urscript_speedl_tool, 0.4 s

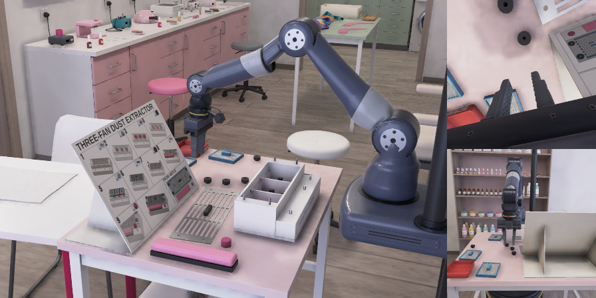R -72 629 1630, -5 100 3, -42 0 -91, 32. Base. Camera 718, 1 35 94, 100 -2 0

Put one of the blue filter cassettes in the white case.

speedl(in_tool([-0.196, -0.130, 0.048, 0.00, -0.05, 0.04]), a=5)
rq_move(181)
set_base([0.000, 0.000, 0.000])
